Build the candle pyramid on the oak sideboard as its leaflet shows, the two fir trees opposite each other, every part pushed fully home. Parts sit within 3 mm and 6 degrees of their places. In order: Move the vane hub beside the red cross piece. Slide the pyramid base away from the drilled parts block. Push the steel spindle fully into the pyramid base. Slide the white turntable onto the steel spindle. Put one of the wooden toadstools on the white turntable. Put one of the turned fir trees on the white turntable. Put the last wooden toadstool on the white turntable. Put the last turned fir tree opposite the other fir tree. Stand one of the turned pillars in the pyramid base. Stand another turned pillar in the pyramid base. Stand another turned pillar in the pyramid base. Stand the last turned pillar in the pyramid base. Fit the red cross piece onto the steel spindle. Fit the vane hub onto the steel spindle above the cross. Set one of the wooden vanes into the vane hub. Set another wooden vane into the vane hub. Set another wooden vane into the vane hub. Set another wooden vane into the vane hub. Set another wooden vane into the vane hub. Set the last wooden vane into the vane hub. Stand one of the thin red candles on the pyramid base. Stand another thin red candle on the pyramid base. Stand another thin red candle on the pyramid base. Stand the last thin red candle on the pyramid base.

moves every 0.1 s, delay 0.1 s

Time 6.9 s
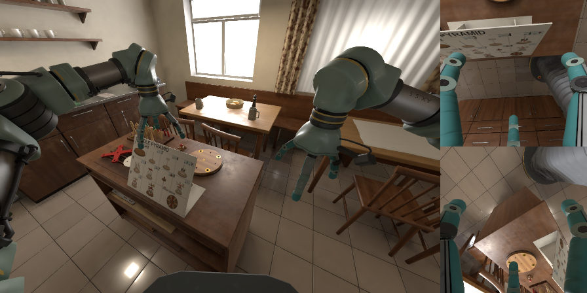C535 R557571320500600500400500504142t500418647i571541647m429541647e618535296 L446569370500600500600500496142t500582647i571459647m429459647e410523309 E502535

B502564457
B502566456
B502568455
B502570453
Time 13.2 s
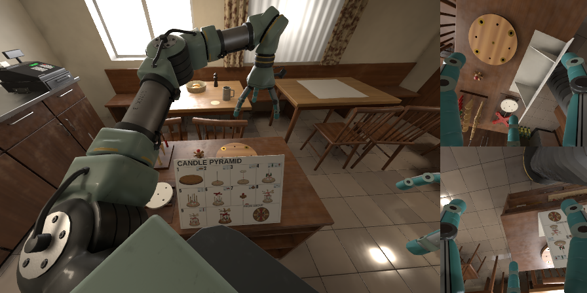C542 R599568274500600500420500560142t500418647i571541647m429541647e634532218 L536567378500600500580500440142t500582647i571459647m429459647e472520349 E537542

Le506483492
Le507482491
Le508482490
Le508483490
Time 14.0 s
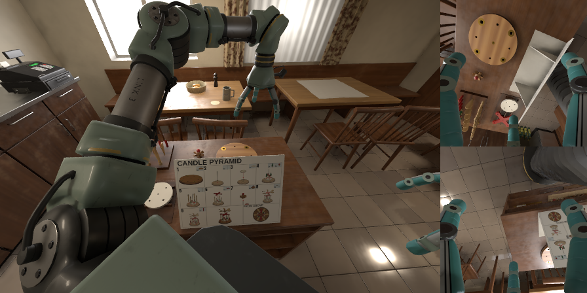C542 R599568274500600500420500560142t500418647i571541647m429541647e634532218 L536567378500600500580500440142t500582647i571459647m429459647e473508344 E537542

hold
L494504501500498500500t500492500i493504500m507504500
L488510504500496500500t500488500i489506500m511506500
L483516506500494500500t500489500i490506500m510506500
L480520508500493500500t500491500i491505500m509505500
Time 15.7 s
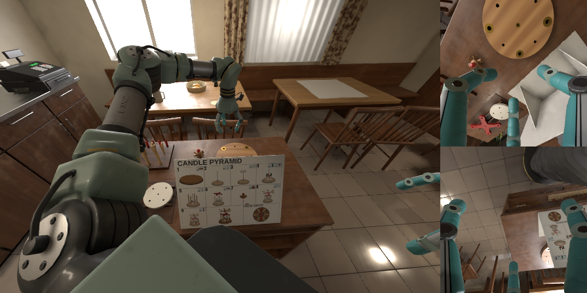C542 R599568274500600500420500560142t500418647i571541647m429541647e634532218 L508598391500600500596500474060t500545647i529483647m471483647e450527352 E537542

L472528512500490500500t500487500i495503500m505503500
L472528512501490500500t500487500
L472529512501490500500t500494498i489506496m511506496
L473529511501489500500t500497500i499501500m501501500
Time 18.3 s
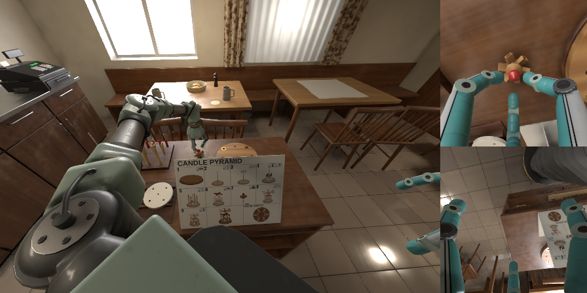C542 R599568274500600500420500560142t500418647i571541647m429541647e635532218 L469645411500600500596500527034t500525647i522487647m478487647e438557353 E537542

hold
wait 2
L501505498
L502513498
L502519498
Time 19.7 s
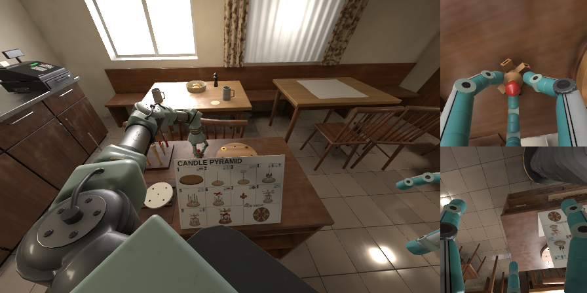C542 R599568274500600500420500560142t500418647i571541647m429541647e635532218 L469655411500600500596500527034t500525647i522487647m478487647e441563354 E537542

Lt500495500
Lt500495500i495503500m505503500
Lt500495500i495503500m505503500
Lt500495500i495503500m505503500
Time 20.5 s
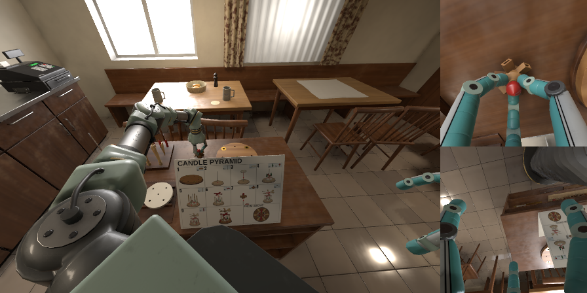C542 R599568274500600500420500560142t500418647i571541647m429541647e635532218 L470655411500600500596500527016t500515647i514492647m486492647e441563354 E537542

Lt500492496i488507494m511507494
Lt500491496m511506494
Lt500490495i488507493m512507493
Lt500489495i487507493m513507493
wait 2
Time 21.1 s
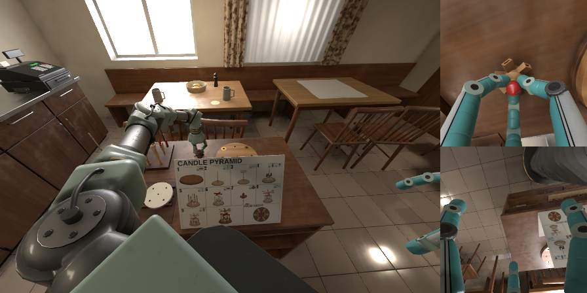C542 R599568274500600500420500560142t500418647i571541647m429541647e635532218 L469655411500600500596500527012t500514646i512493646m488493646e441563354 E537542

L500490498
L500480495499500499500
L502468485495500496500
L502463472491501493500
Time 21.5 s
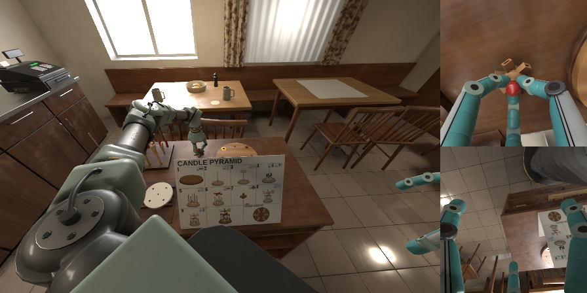C543 R599568274500600500420500560142t500418647i571541647m429541647e634532218 L470651410501600500596499527012t500514646i512493646m488493646e440561353 E537542

L501460459487501489500
L496459452485501487500
L487460449485498486500
Re500502502 L478462450485496487500e452487477
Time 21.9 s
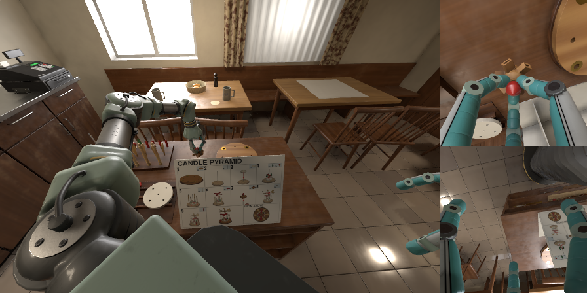C542 R599568274500600500420500560142t500418647i571541647m429541647e634532218 L470638396513598485596491527012t500514646i512493646m488493646e428554350 E537542

L466467453487494489500
L458472456488492490500
L450479461491490492500
L444484465493489494500
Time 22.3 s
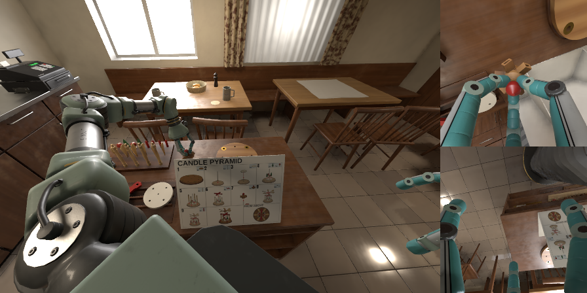C542 R599568274500600500420500560142t500418647i571541647m429541647e635533218 L458627380528592472592483536012t500514646i512493646m488493646e409551340 E537542

L440489469495489496500
L439493472495489498500
L439497475497489499500
L438500478498490501500i487509493
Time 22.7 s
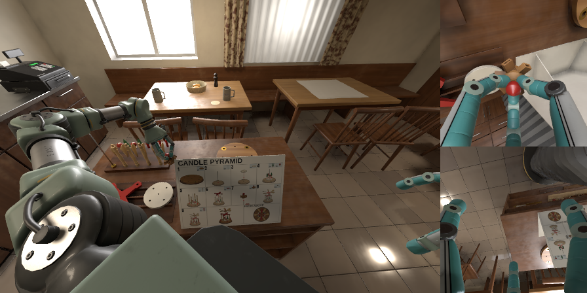C542 R600568274500600500420500560142t500418647i571541647m429541647e635533218 L438624370537589471585481550012t500514646i512493646m488493646e391555324 E537542

L437502479499490502500
L437503479499490503500e480510465
L437505480500490504500e483509468
L437506481501490505500e486508472
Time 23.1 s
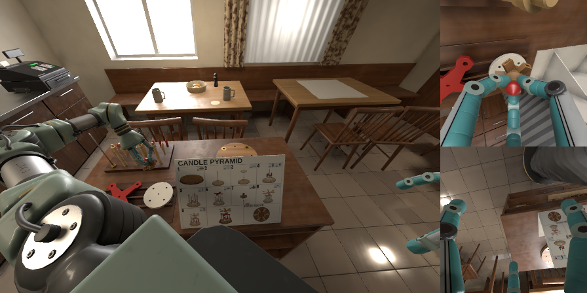C542 R600568275500600500420500560142t500418647i571541647m429541647e635533218 L415625363538589475578483560012t500514646i512493646m488493646e382559310 E537542

L437508481502491506500
L438509481502491506500
L438511481502492508500
L438511482503492509500
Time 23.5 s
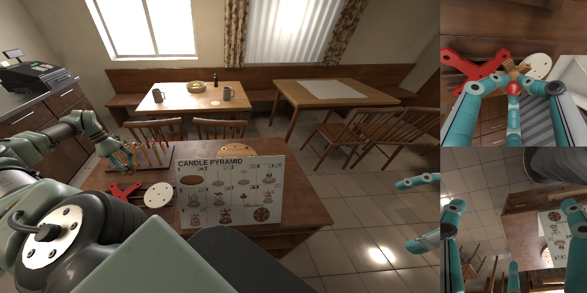C542 R600569275500600500420500560142t500418647i571541647m429541647e635533219 L393629357535592481571487569012t500514646i512493646m488493646e377562300 E537542

L439512482504492510500e493503483
L439513482504492511500e495506481
L440516482505493512500
L441517483505493514500
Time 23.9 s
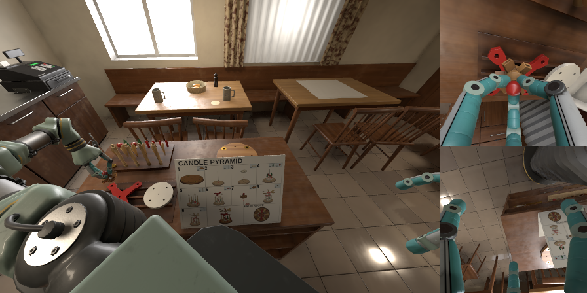C542 R600568275500600500420500560142t500418647i571541647m429541647e635533219 L370634352525596488565492575012t500514646i512493646m488493646e374562293 E537542

L443521483506493516500
L447524484507494517500
L458525487506496515500e499518484
L472525491505497511500e500518490
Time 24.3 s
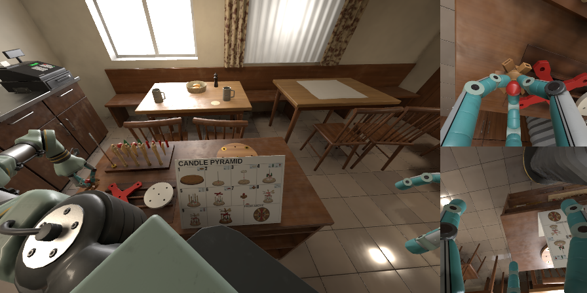C542 R600569275500600500420500560142t500418647i571541647m429541647e635533219 L350642347508600497560498580012t500514646i512493646m488493646e373565287 E537542

L486524495e502518498
L494524497
L499520499
L501515499t500492496i490507494m509506495
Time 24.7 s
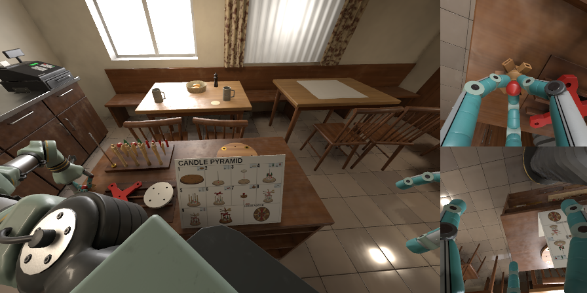C542 R600568275500600500420500560142t500418647i571541647m429541647e635533219 L344651345501600500559500581012t500514646i512493646m488493646e373571285 E537542

L501508499t500497499i497502499m503502499
Lt500501500i501500500m499500500
Lt500502500i502499500m498499500
Lt500503500i503498500m497498500
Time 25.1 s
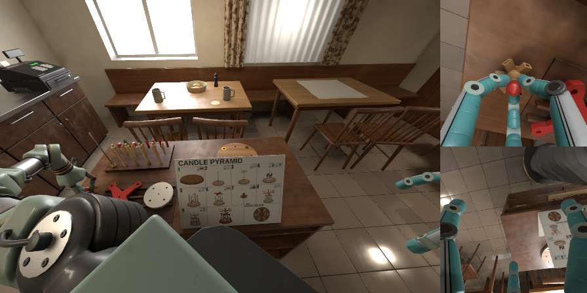C542 R600568275500600500420500560142t500418647i571541647m429541647e635533219 L344655345501600500559500581014t500515647i513493647m487493646e374573286 E537542

Lt500504500i504498500m496498500
Lt500506500i506497500m494496500
hold
Li503498500
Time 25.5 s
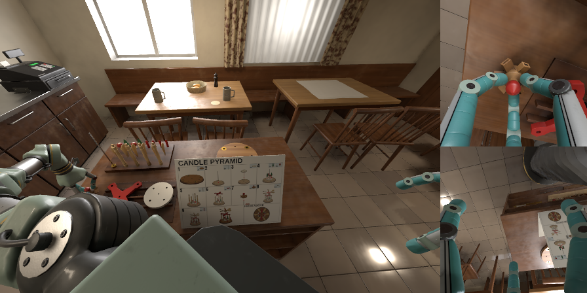C542 R600568275500600500420500560142t500418647i571541647m429541647e635533219 L344655345501600500559500581025t500521647i518490647m483490646e374573286 E537542

hold
Lt500501500
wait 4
L500499499
hold
hold
hold
L500488499
L502478499t500504500i504498500m496498500
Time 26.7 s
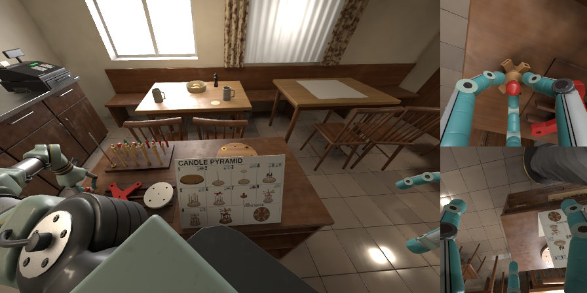C542 R600568275500600500420500560142t500418647i571541647m429541647e635533219 L344655345501600500559500581030t500523647i520489647m480489646e374573286 E537542

L512471500500502500500t500512500i511493500m489494500
L526471502500505499500t500520500i518490500m482490500
L543474505501508499500t500525500i522487500m478487501e496490486
L555479507501510498500t500527500i524486500m476486500
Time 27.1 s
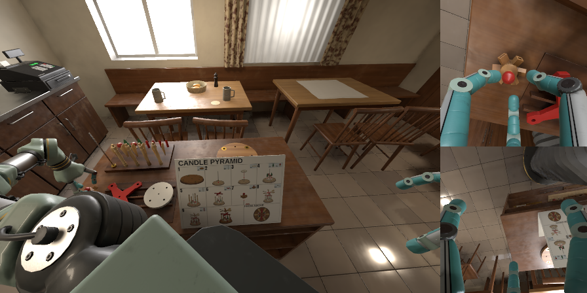C542 R600568275500600500420500560142t500418647i571541647m429541647e635533219 L348647346501600500560500580051t500534647i529483647m471484646e373568283 E537542

L561482508502510497500t500526500i525486500m475486500
L563485510501511497500t500525499i525486499m475486499
L564486511501511497500t500523499i520488499m480489499e501499507
L565489512501511497500t500514500i513492499m487492499
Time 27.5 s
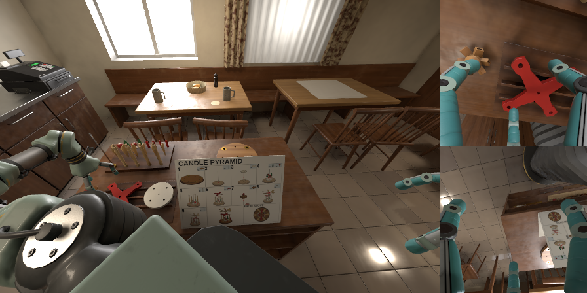C542 R600569275500600500420500560142t500418647i571541647m429541647e635533219 L368641349503600502570497572118t500567647i558467648m442467647e372566280 E537542

L565491513502511497500
L564494514502511497500t500502500
L565496515501511497500e507502529
L565498516501510497500e509503533
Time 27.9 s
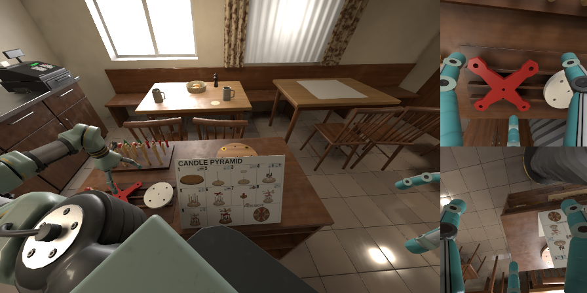C542 R600568275500600500420500560142t500418647i571541647m429541647e635533219 L391638354506600503579494561142t500582647i571459646m429459646e372565285 E537542

L564498517501510497500e511502536
L563498519502510497500e514498541
L562498522502510497500e518495546
L560498525502510497500e523485553
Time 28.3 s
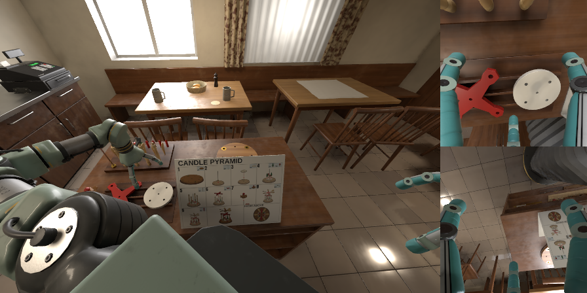C542 R600568275500600500420500560142t500418647i571541647m429541647e635533219 L414637361509600503586490551142t500583647i571459647m429459646e376566297 E537542

L558497530501510497500e527476556
L556498533501510497500e533473559
L555498536501510498500
L554498537502510498500
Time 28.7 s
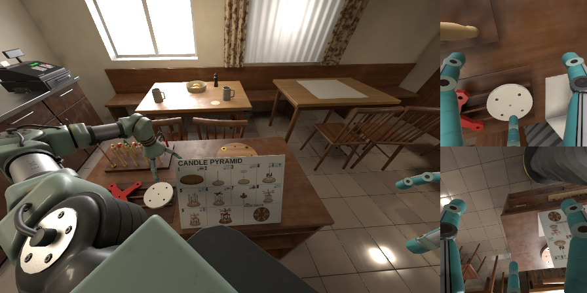C542 R600568275500600500420500560142t500418647i571541647m429541647e635533219 L435637371513599503591487540142t500583647i571459647m429459646e385559316 E537542

L554498538502510497500
L554499537502509497500
L556499535502509497500
L558500531502508498500
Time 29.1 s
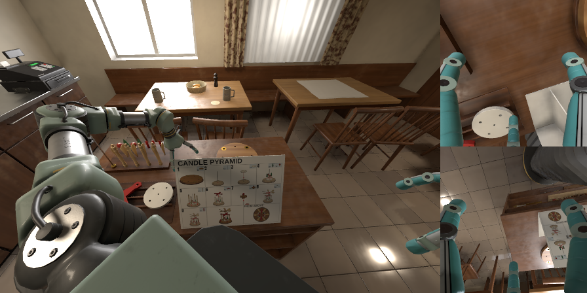C542 R600568275500600500420500560142t500418647i571541647m429541647e635533218 L454637385516599502595484528142t500583647i571459647m429459646e401553334 E537542

L560501525502508498500
L562502520502507499500
L564503515501506499500
L565504511501505499500
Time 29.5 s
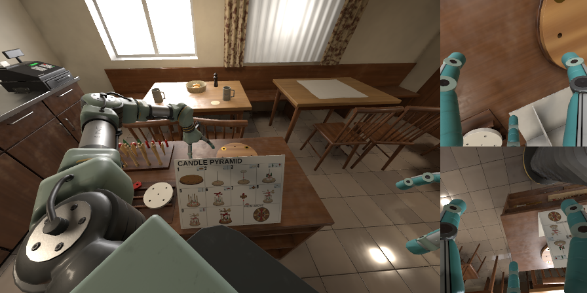C542 R599568274500600500420500560142t500418647i571541647m429541647e635533218 L475638395518598502597482518142t500583647i571459647m429459646e419552346 E537542

L565505509501505499500
L565505508501504498500
L565504508501504498500
L562505508501504499500
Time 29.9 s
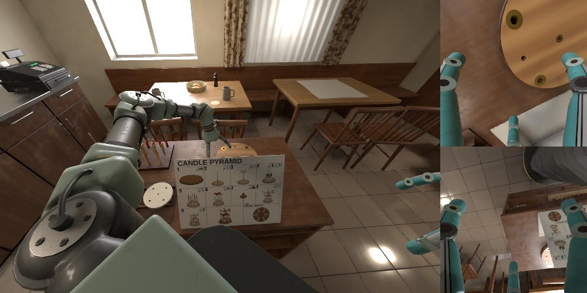C542 R599568274500600500420500560142t500418647i571541647m429541647e635533218 L498641399519598501597481512142t500583647i571459647m429459646e439555354 E537542

L551509506502504499500
L536513503
L518510501
L507504500
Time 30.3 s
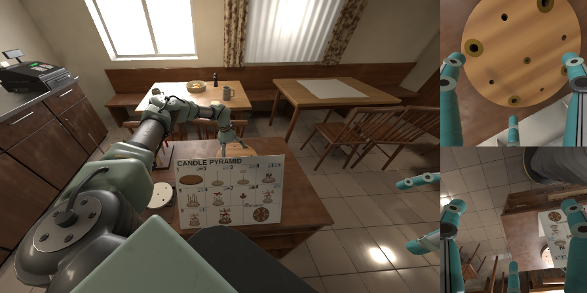C542 R599568274500600500420500560142t500418647i571541647m429541647e634533218 L517644402520598501598480508142t500583647i571459647m429459646e456559356 E537542

hold
hold
hold
L499506498500501500500
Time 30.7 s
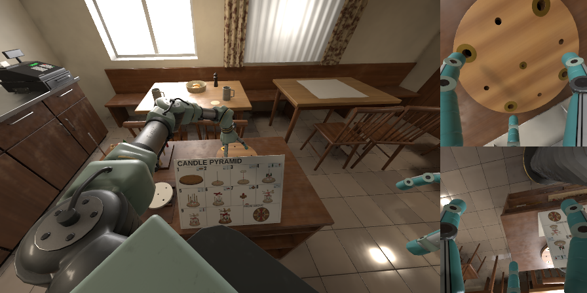C542 R599568274500600500420500560142t500418647i571541647m429541647e634533218 L519646402521598502598479508142t500583647i571459647m429459646e459560356 E537542

L499514499
L499518498
L500516498
L499512498
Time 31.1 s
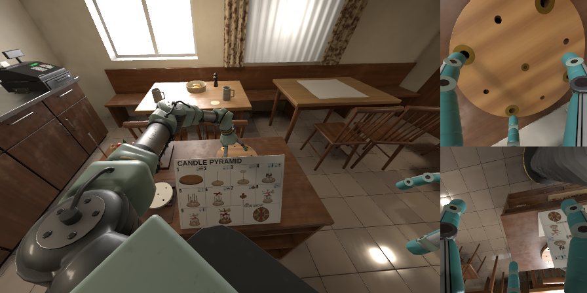C542 R599568274500600500420500560142t500418647i571541647m429541647e634533218 L519650402521598502598479507142t500583647i571459647m429459646e460563356 E537542

L500509499
L499508499
L500506499
L500504498
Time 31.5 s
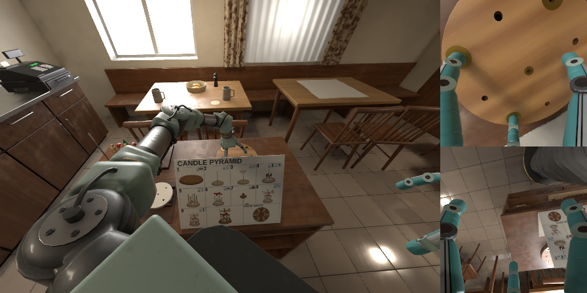C542 R599568274500600500420500560142t500418647i571541647m429541647e634533218 L519654402521598502598479507142t500583647i571459646m428459646e461566355 E537542

Lm502500501
hold
Lm503501501
Li498501501
L498501498
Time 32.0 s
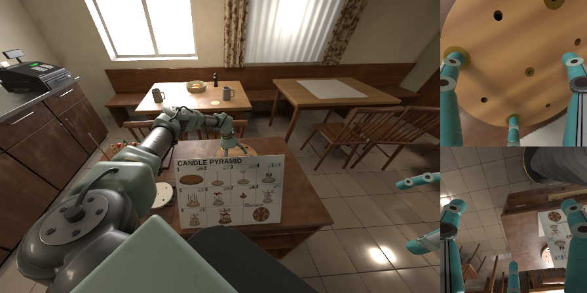C542 R599568274500600500420500560142t500418647i571541647m429541647e634533218 L519655402520598502598480507142t500583647i572458646m427459646e462567355 E537542

L491501497i498502501m504501502
L483501497500499499500
L476501496
L471501496500498500500
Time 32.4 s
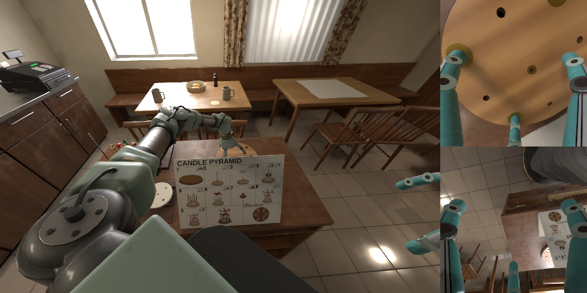C542 R599568274500600500420500560142t500418647i571541647m429541647e634533218 L517655402521598502597479507142t500583647i573464647m429465647e459567355 E537542

L468502496i498496500m502495500
L468502496i498494500m501492499
L469502496500499500500i497493500m501492499
L470502496i497492500m501490499
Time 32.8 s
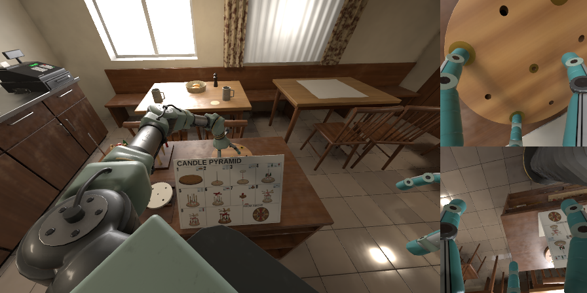C542 R599568274500600500420500560142t500418647i571541647m429541647e634533218 L508655401521598502597479508142t500582647i573466647m429466648e451565355 E537542

L470502496500498501500i497491499m501490499
L470502496i497490499m501489499
L470502496i497490499m502489498
L470502496499499500500i497489499m503489498
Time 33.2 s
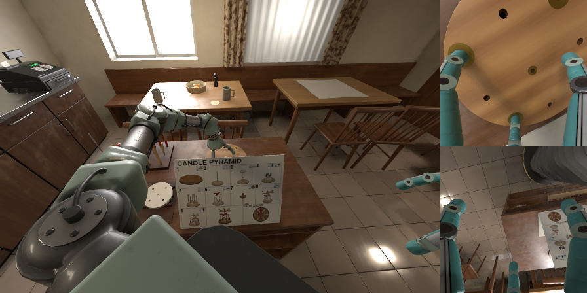C542 R599568274500600500420500560142t500418647i571541647m429541647e634533218 L500655400521598503597479510142t500582647i572463647m427462647e443564354 E537542

L469502496499498500500i496489499m504489498
L469502496i496489499
L470502496500498501500
L470502496
